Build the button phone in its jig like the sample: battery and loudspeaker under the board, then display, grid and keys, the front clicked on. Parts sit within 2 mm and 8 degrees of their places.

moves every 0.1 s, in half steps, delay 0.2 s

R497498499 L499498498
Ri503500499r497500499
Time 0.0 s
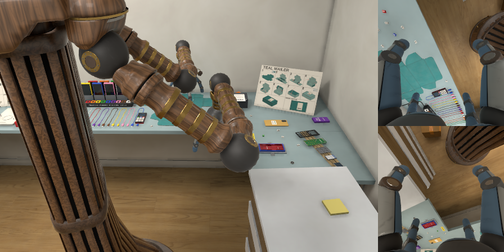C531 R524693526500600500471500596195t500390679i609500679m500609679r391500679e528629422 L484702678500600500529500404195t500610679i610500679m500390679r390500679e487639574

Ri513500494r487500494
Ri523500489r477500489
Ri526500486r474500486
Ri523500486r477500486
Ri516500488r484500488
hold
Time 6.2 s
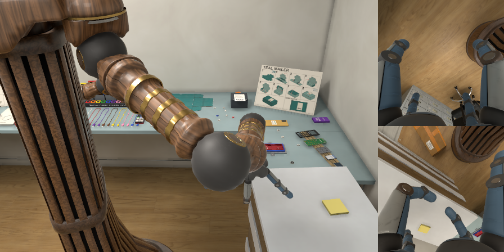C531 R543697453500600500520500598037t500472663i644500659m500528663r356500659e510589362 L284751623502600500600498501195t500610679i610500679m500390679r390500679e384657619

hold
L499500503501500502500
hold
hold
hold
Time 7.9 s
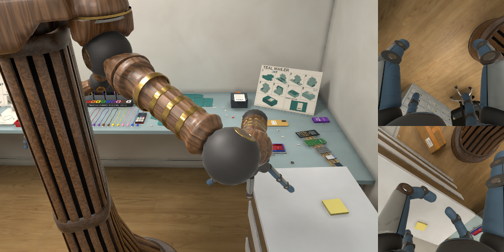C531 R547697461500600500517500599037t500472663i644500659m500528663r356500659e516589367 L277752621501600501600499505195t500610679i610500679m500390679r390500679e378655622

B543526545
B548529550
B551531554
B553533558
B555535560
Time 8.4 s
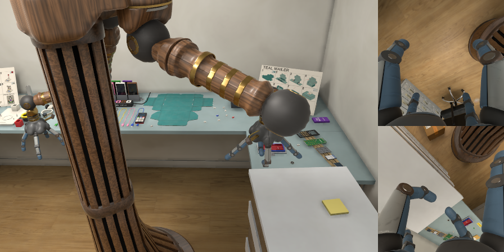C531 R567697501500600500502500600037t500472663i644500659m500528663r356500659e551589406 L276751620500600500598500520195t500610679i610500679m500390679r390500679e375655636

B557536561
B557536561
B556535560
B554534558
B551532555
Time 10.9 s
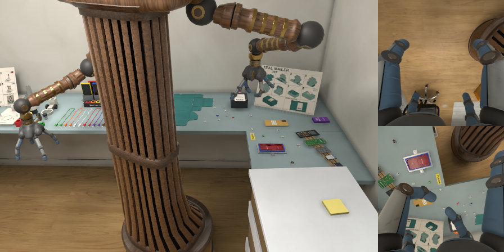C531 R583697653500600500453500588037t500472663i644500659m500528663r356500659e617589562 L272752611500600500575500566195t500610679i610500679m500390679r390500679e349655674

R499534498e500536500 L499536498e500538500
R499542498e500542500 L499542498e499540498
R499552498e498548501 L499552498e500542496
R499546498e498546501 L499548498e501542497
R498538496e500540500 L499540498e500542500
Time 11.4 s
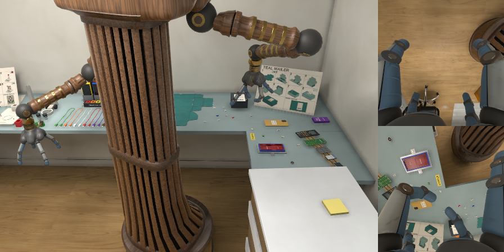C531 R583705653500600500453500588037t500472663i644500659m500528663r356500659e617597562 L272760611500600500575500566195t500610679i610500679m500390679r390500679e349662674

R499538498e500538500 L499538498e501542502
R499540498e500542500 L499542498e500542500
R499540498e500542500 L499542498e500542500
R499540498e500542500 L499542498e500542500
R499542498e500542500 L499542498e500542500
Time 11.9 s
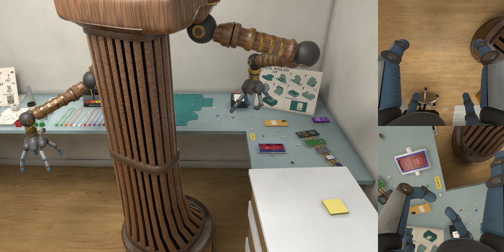C531 R583719653500600500453500588037t500472663i644500659m500528663r356500659e616609562 L272773611500600500575500566195t500610679i610500679m500390679r390500679e349674673

R499542498e500542500 L499542498e500542500
R499540498e500542500 L500542500e500542500
R499540498e500542500 L500542500e501542502
R499538498e500540500 L499540498e501542502
R499538498e500540500 L499540498e500542500
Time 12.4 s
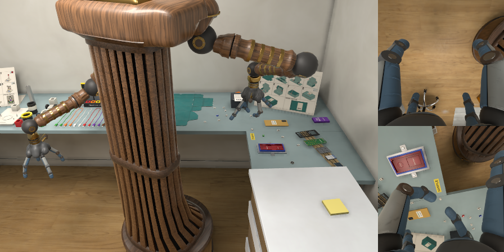C531 R583730653500600500453500588037t500472663i644500659m500528663r356500659e616621562 L272785611500600500575500566195t500610679i610500679m500390679r390500679e349686673

R499538498e500540500 L499540498e500540500
R499540498e500540500 L499540498e500540500
R499540498e500540500 L499540498e500540500
R499536498e500538500 L500536500e501540502
R499528498e501534497 L500530500e502540504
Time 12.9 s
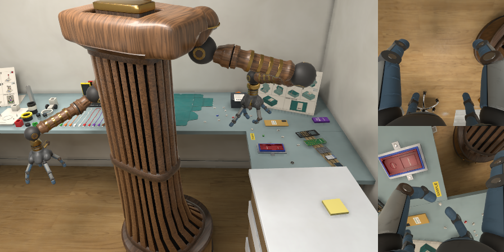C531 R583742653500600500453500588037t500472663i644500659m500528663r356500659e616632562 L272796611500600500575500566195t500610679i610500679m500390679r390500679e349697673

R499518498e501524497 L499520498e500530504
hold
L499502498
hold
hold
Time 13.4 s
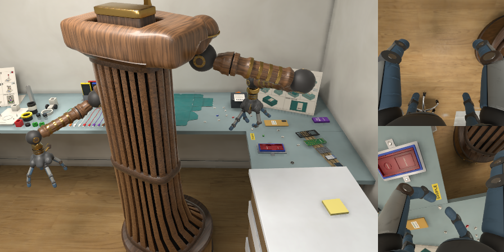C531 R583747653500600500453500588037t500472663i644500659m500528663r356500659e617639562 L272801611500600500575500566195t500610679i610500679m500390679r390500679e349705674

hold
R501500497
R505500496
R522500486
R543500473500502500500
R570500456500504500500
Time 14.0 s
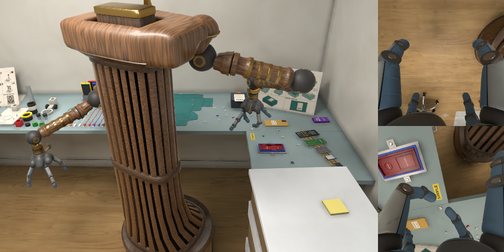C531 R584747652500600500453500588037t500472663i644500659m500528663r356500659e617639561 L272802611500600500575500566195t500610679i610500679m500390679r390500679e349705674

R593500444500506500500
R606500438500506500500e488466433
R610498437502508499500e487466440
R610498437500510500500
R610500437500512500500
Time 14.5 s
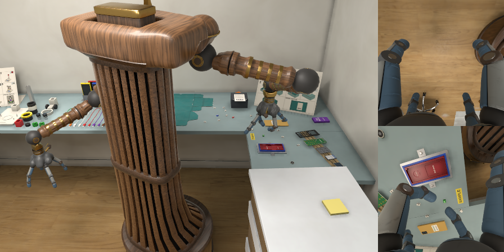C531 R607747639500600500457500590037t500472663i644500659m500528663r356500659e614633547 L272802611500600500575500566195t500610679i610500679m500390679r390500679e349705674

R610500437499512498500
R610498437499514498500e488488468
R608498438499514498500e491486475
R608498438501514497500e491496480
R610498437501512497500e494502487
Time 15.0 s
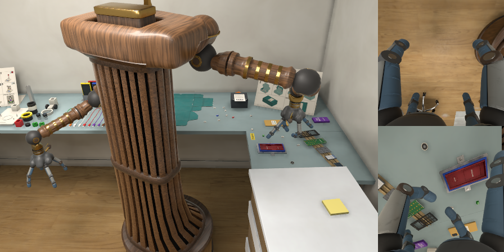C531 R637747622499600500468500595037t500472663i644500659m500528663r356500659e611628535 L272802611500600500575500566195t500610679i610500679m500390679r390500679e349705674

R610502437499510498500e496510495
R608510438499510498500e501518506
R606522438499508498500e503526516
R601540443499506498500e507540530
R591550449498506496500e505548537
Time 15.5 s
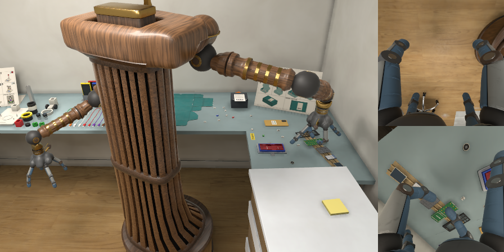C531 R668749604499600500478499597037t500472663i644500659m500528663r356500659e609630532 L272802611500600500575500566195t500610679i610500679m500390679r390500679e349705674

R563552464e504546535
R535546480e501536528
R512536493e503526521
R500528500
R496518502
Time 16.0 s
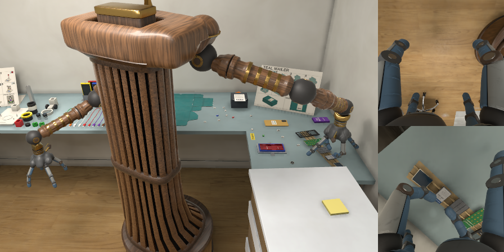C531 R686762593499600500481500598037t500472663i644500659m500528663r356500659e611642541 L272801611500600500575500566195t500610679i610500679m500390679r390500679e349705674

R498510501
hold
hold
hold
R497498499
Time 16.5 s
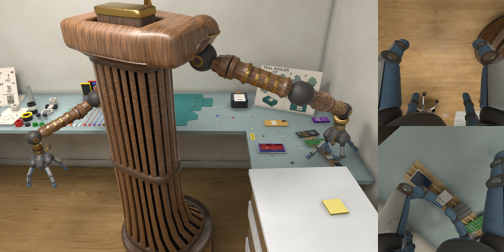C531 R686766594500600500481500598037t500472663i644500659m500528663r356500659e610645543 L272802611500600500575500566195t500610679i610500679m500390679r390500679e349705674

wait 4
R498498501
R497496503
hold
hold
hold
R496504500
R494510501
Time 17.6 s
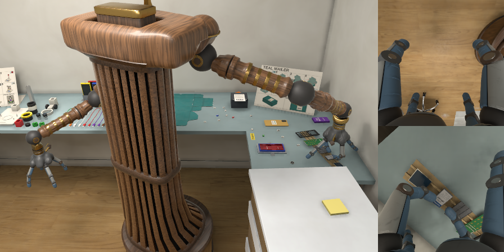C531 R686765594500600500481500598037t500472663i644500659m500528663r356500659e610645543 L272802611500600500575500566195t500610679i610500679m500390679r390500679e349705674

R494512501
R497512499
R497510499
R498506501
hold
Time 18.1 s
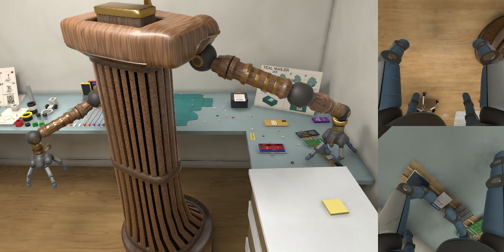C531 R685769594500600500481500598037t500472663i644500659m500528663r356500659e610647544 L272802611500600500575500566195t500610679i610500679m500390679r390500679e349705674

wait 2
R497498499t500505500i502500498m500495500r498500498
hold
Rt500505500m500495500
Rt500505500m500495500
Rt500501499i502500498m500498499r498500498
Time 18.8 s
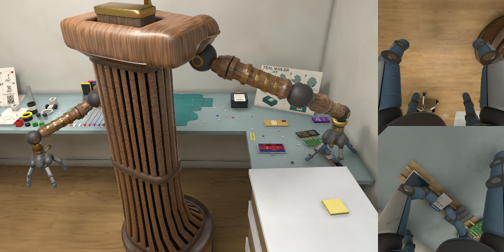C531 R685770594500600500481500598030t500475663i644500660m500525663r356500660e610647544 L272802611500600500575500566195t500610679i610500679m500390679r390500679e349705674

Rt500501498i499500501m500497497r501500501
Ri497500502r503500502
Rt500503499i497500503m500496498r503500503
Ri497500502r503500502
Ri495500504r505500504
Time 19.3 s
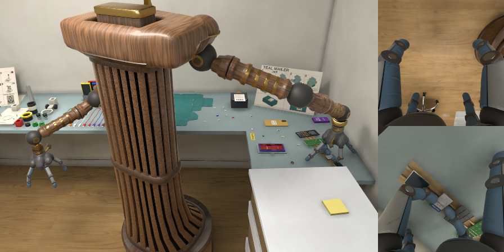C531 R685769594500600500481500598028t500476662i642500661m500523662r358500661e610647544 L272802611500600500575500566195t500610679i610500679m500390679r390500679e349705674

hold
R498494501i495500503r505500503
R497482499
R486472504
R467468510502502499500i498500501r502500501e501470471
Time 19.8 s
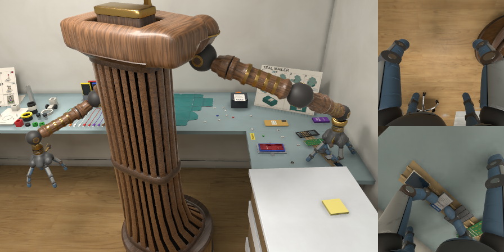C531 R685769594500600500481500598027t500477663i636500666m500524663r364500666e610647544 L272802611500600500575500566195t500610679i610500679m500390679r390500679e349705674

R440476517500504500500e495468463
R414484527501506502500e491472460
R393494536501508502500
R386498539500510500500
R382500540501512502500e488492473
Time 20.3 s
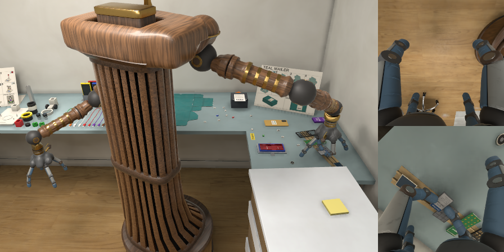C531 R673763598500600500484500599027t500477663i632500668m500524663r368500668e609640536 L272802611500600500575500566195t500610679i610500679m500390679r390500679e349705674

R382498540501514502500e491494480
R382498540501514502500e491502484
R382500540501514502500e493506490
R382500539501512502500
R382500540501510502500
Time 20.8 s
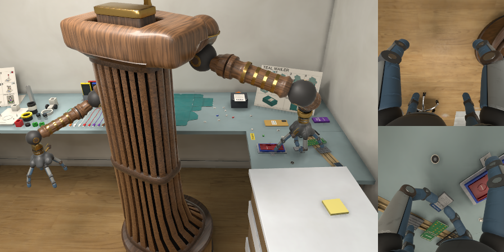C531 R645763608501600500494500600027t500477663i632500668m500524663r368500668e606638528 L272802611500600500575500566195t500610679i610500679m500390679r390500679e349705674

R390498537499510503500
R400500535499508503500
R422500527501504502500e500518511
R451500517501502502500
R475504507
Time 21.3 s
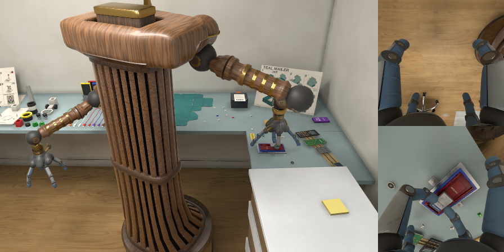C531 R614763619501600500505500600027t500477663i632500668m500524663r368500668e604644528 L272802611500600500575500566195t500610679i610500679m500390679r390500679e349705674

R490510502
R499512498
R502508499
R502504499
R500500500
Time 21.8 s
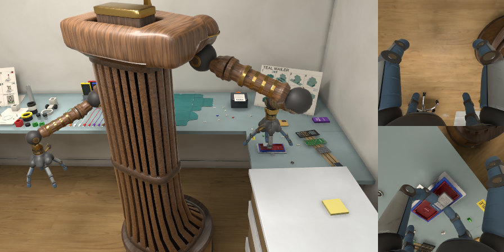C531 R604765622500600500507500600027t500477663i632500668m500524663r368500668e604646530 L272802611500600500575500566195t500610679i610500679m500390679r390500679e349705674

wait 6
R499500498
hold
R500500500
hold
hold
R497500497
R495502498500502500500
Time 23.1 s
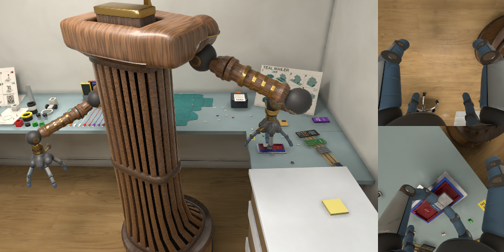C531 R604766622500600500507500600027t500477663i632500668m500524663r368500668e604647530 L272802611500600500575500566195t500610679i610500679m500390679r390500679e349705674

R497504497
R499506498
R500506500
R498506501
hold
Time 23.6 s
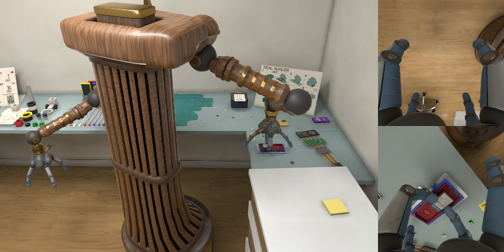C531 R604767622500600500508500600027t500477663i632500668m500524663r368500668e603648530 L272802611500600500575500566195t500610679i610500679m500390679r390500679e349705674

R499502498
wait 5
Rt500502499m500498499
R500500500500498500500t500500499m500499500
Rt500499500m500501500
R500500500500500500500t500498500m500502500
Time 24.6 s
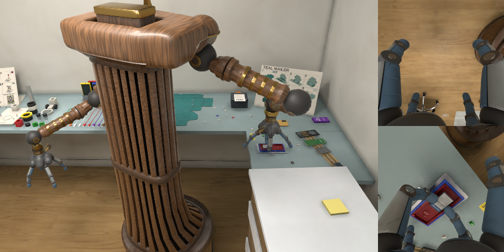C531 R604768622500600500508500600027t500477663i632500668m500524663r368500668e603648530 L272802611500600500575500566195t500610679i610500679m500390679r390500679e349705674

R500498500t500498500
R499494498
R499484498m500502500
R501478497i507500496m500501500r493500495
R512478484i510500493m500500499r490500493
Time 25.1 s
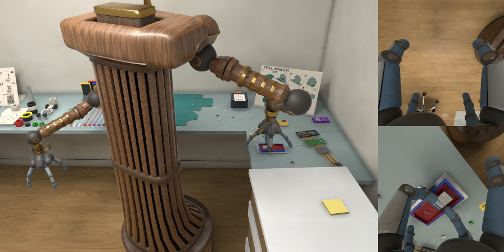C531 R604767622500600500507500600031t500475663i632500668m500525663r368500668e603648530 L272802611500600500575500566195t500610679i610500679m500390679r390500679e349705674

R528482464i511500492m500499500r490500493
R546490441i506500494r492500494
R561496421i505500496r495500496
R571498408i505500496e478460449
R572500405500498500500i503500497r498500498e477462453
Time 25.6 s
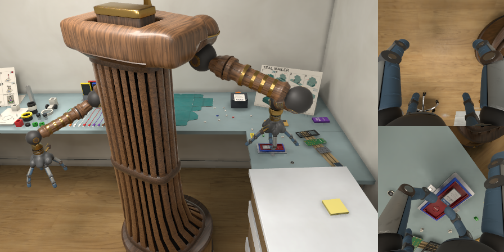C531 R610763614500600500507500600031t500475663i642500662m500526663r358500661e602642524 L272802611500600500575500566195t500610679i610500679m500390679r390500679e349705674

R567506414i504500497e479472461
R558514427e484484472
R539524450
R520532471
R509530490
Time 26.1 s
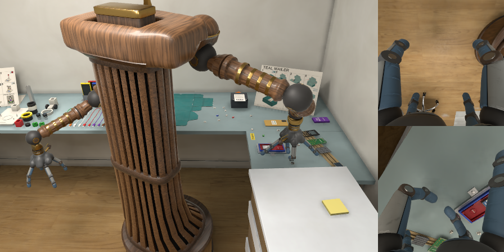C531 R628764591500600500506500600031t500475663i646500657m500525663r354500658e596634512 L272802611500600500575500566195t500610679i610500679m500390679r390500679e349705674

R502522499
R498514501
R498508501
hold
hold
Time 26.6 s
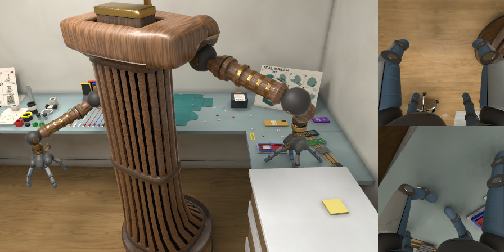C531 R631771587500600500506500600031t500475663i645500659m500525663r354500658e595638512 L272802611500600500575500566195t500610679i610500679m500390679r390500679e349705674

hold
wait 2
R498488501t500501499m500499499
R498474505t500502499i499500501m500497498r504500503
R490462522500502500500t500502500i501500499m500498500r499500500
R481456546500506500500t500501499m500498499r500500501
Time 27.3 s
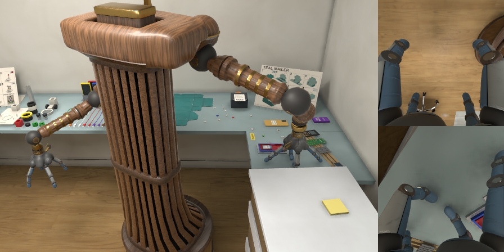C531 R631771587500600500506500600031t500475663i645500659m500525663r354500658e595638512 L272802611500600500575500566195t500610679i610500679m500390679r390500679e349705674

R470468576500512500500t500501499i498500501m500498499r503500503
R460486603500518500500t500501500i501500498m500499500r499500500e532522554
R455498616500524500500t500501500i500500499m500498500r502500502e536534567
R454500619500528500500t500501500i501500499m500499500r501500500
R453500617500530500500t500501501i506500495m500500501r497500497
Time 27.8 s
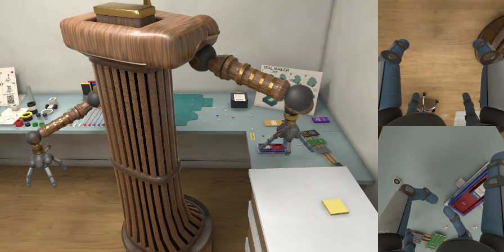C531 R624762606500600500517500598025t500477662i640500663m500522662r358500661e600637518 L272802611500600500575500566195t500610679i610500679m500390679r390500679e349705674

R451498617500532500500t500501500i506500495m500499500r498500498
R451498617500530500500t500500501i507500494m500500501r496500496
R453500617500526500500r498500498e519546592
R456506609502520499500i502500498e514542592
R461512596502516499500e508540584
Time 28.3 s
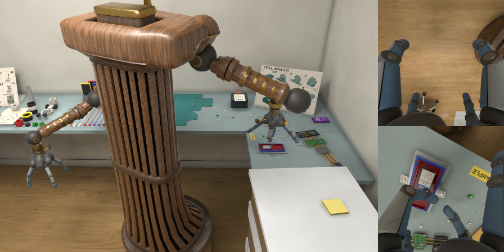C531 R612762635500600499543501590023t500478662i644500659m500521662r356500659e607652540 L272802611500600500575500566195t500610679i610500679m500390679r390500679e349705674

R471522567502510499500e501534563
R484530538502506499500i502500498
R493530514
R498524501
R499514498
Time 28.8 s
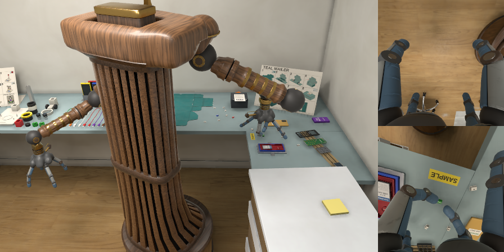C531 R603768658500600500555500583024t500478663i644500660m500522663r355500658e609661560 L272802611500600500575500566195t500610679i610500679m500390679r390500679e349705674

R502508499
R502504499
hold
hold
hold
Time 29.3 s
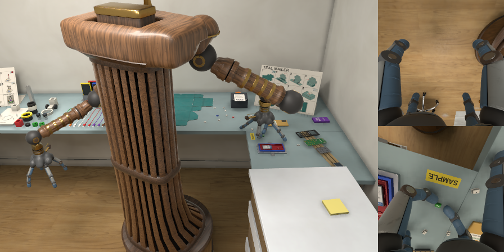C531 R603772659500600500555500584024t500478663i644500660m500522663r355500658e608664561 L272802611500600500575500566195t500610679i610500679m500390679r390500679e349705674

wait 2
R499490498
R497482499
R497486497
R495496498
R496504500
R497510499
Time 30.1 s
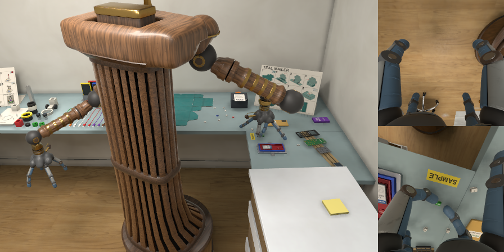C531 R603769658500600500555500584024t500478663i644500660m500522663r355500658e608663561 L272802611500600500575500566195t500610679i610500679m500390679r390500679e349705674

R499510498
R499506498
R499502498
hold
hold
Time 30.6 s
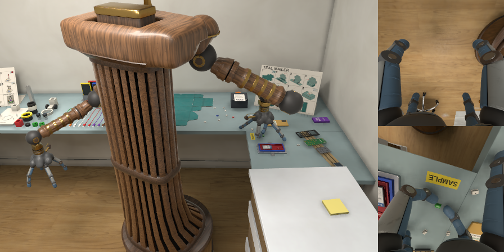C531 R602771658500600500555500584024t500478663i644500660m500522663r355500658e607664561 L272802611500600500575500566195t500610679i610500679m500390679r390500679e349705674

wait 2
R499490498
R499482498
R501486497
R501496497
R502506499
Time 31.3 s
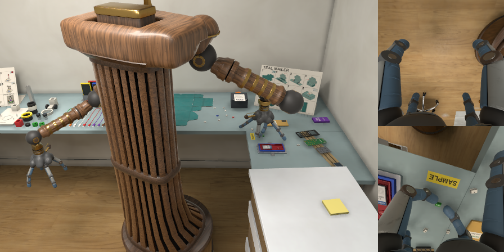C531 R602769658500600500555500584024t500478663i644500660m500522663r355500658e608664561 L272802611500600500575500566195t500610679i610500679m500390679r390500679e349705674

R500512500
R499510498
R499506498
hold
hold
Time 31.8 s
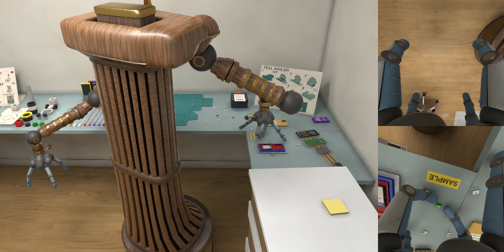C531 R603771658500600500555500584024t500478663i644500660m500522663r355500658e607664561 L272802611500600500575500566195t500610679i610500679m500390679r390500679e349705674

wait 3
R499490498
R499482498e506486499
R501486497
hold
R499506498
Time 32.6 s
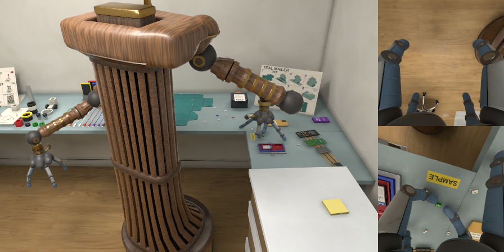C531 R602770658500600500555500584024t500478663i644500660m500522663r355500658e608663561 L272802611500600500575500566195t500610679i610500679m500390679r390500679e349705674

R497510499
R497510499
R499506498
R501502497
hold
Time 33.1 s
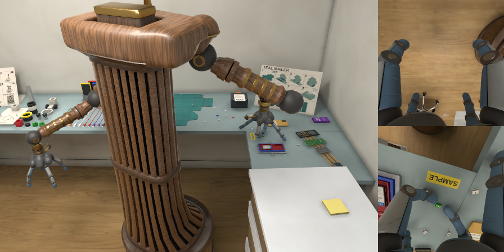C531 R602771658500600500555500584024t500478663i644500660m500522663r355500658e608664561 L272802611500600500575500566195t500610679i610500679m500390679r390500679e349705674

hold
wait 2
R499486498
R501474493
R508462474500498500500
R516456452500494500500
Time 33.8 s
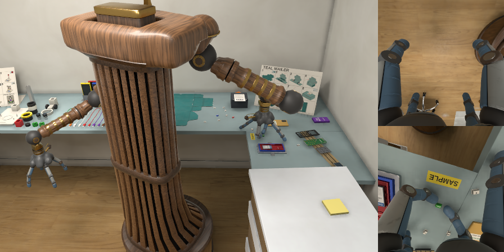C531 R603771658500600500555500584024t500478663i644500660m500522663r355500658e608664561 L272802611500600500575500566195t500610679i610500679m500390679r390500679e349705674

R526468421501490502500e501458432
R536486397499486503500e492456412
R543496383500484500500e484454404
R544500380500480500500
R541500379498474501500
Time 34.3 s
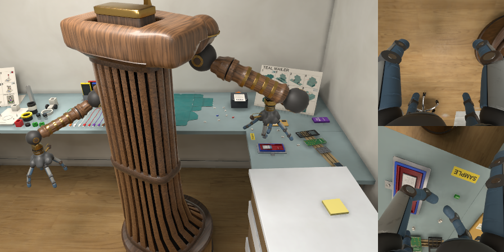C531 R608763642500600500549500587024t500478663i644500660m500522663r355500658e607654545 L272802611500600500575500566195t500610679i610500679m500390679r390500679e349705674

R543498379498472501500
R544498380500472500500
R544500380500472500500e470448430
R541500379498476501500e471446438
R542498381498480501500
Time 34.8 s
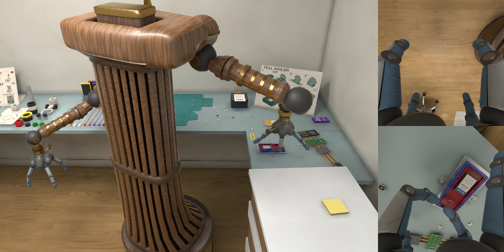C531 R621762609500600500526499597024t500478663i644500660m500522663r355500658e600641520 L272802611500600500575500566195t500610679i610500679m500390679r390500679e349705674

R539498389500484500500
R536502402500488500500
R526512430500492500500
R515520459
R506522484497498499500
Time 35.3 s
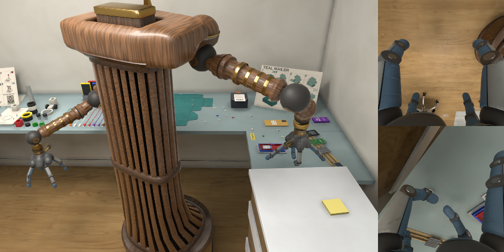C531 R631763578500600501508499600024t500478663i644500660m500522663r354500658e591630505 L272802611500600501575500566195t500610679i610500679m500390679r390500679e349705674

R501522497
R499516503
R498508501
R500502500
hold
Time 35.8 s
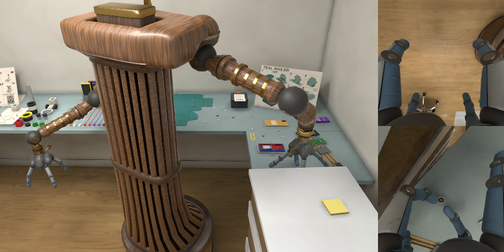C531 R634768572500600500506500600024t500478663i644500660m500522663r354500658e589633504 L272802611500600500575500566195t500610679i610500679m500390679r390500679e349705674

hold
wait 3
R498502501
R498506501
R498510501
R498510501e501504502
